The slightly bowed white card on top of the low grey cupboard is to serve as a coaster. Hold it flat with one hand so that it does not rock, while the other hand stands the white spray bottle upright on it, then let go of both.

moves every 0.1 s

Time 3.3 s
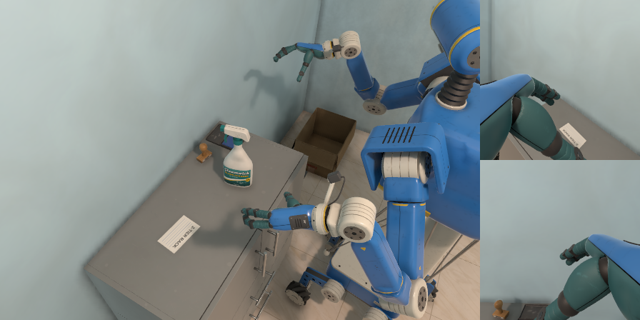C547 R543686532433563461434473570096t515488623i521606624m504606625e639730544 L516681380460554574588501547096t515512623i521394624m504394625e603725343

R502499500 L502498500
B499503499
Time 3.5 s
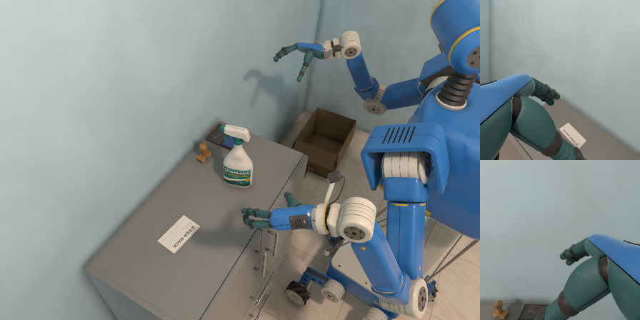C547 R543686532433564461434473570096t515488623i521606624m504606625e639730544 L516681380460554574588500547096t515512623i521394624m504394625e603725343

B498510498
L501499499 B495521496
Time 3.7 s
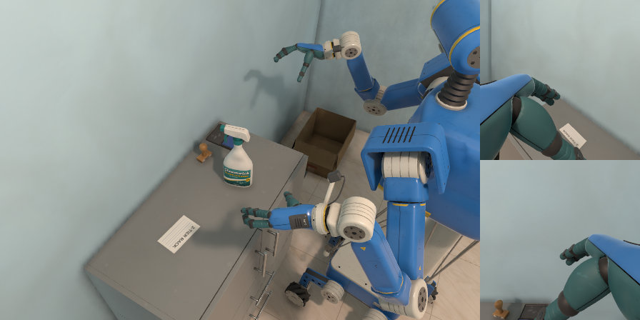C547 R543686531433563461434474570096t515488623i521606624m504606625e638730543 L516680379461554574589501546096t515512623i521394624m504394625e602725342

B493532494
B491542492
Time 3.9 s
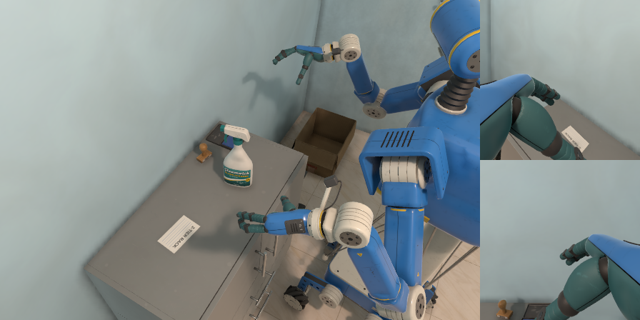C547 R541686526433563461435474571096t515488623i521606624m504606625e637730537 L513680375461554574589501546096t515512623i521394624m504394625e598725337

B489551491
B487557489
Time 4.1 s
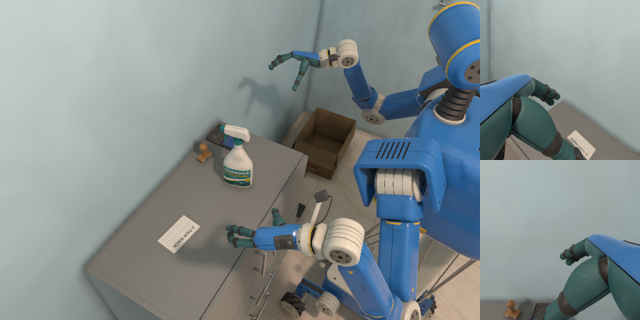C547 R536686516432563462436474572096t515488623i521606624m504606625e633730528 L506681365462554575590501544096t515512623i521394624m504394625e592725328

B486563488
R500498499 B486566487
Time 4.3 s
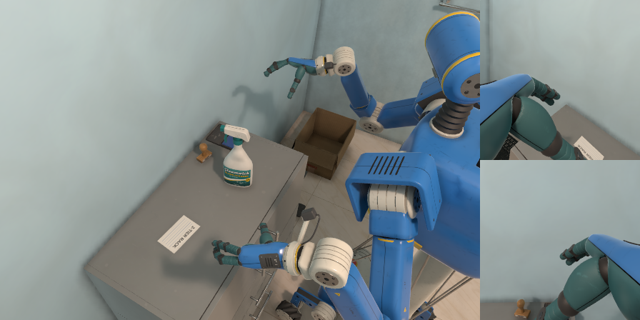C547 R532686506432563464437474573096t515488623i521606624m504606625e629730517 L499681355464554576590500543096t515512623i521394624m504394625e585725317

B485569487
B485569487
